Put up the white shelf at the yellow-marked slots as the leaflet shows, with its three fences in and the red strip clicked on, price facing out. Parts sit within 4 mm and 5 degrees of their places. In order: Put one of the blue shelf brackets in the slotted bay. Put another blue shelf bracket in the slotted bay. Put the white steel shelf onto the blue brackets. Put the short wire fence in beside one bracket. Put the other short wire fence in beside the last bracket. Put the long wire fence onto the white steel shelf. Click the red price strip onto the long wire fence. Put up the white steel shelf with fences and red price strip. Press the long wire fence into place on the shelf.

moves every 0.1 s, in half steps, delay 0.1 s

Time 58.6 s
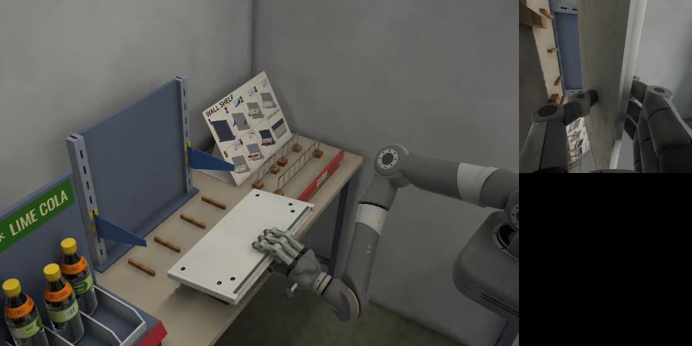C536 R511750513418475552521403487014t500477673i530514679m500515679r470515679e602702544

R475416516504500505500e494440505
R465424524t500527489i500480490m500480490e487436498
R454434531504500508500e483436492
R444450535504500508500
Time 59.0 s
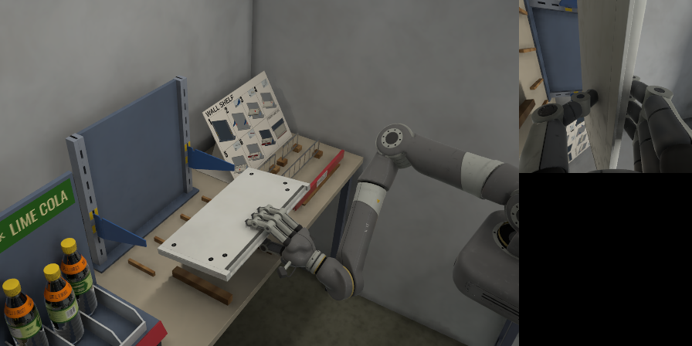C536 R505733517418474551522403486014t500477673i530514679m500514679r470514679e601687546

R437464540
R433482545
R431490545
R431496545
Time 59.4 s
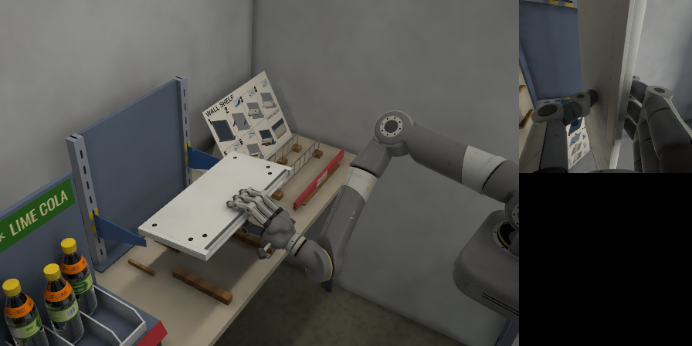C536 R491726526419472551524404485014t500477674i530514679m500514679r470514679e596677542

R432500544
R435502543
R439502541
R448502536t500526490r500480490
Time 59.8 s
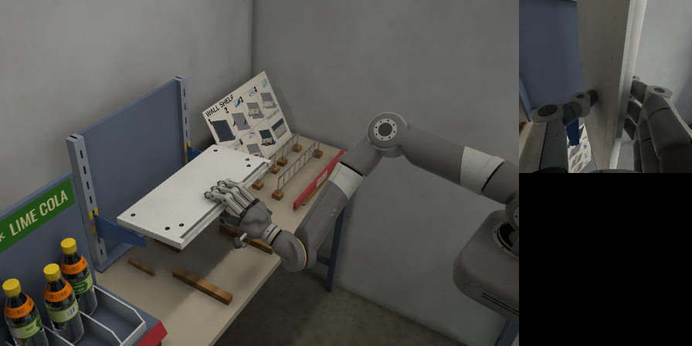C536 R475726535419471551524404485014t500477674i530514679m500514679r470514679e590675535

R457502530
R461502528
R461502528
R466502525
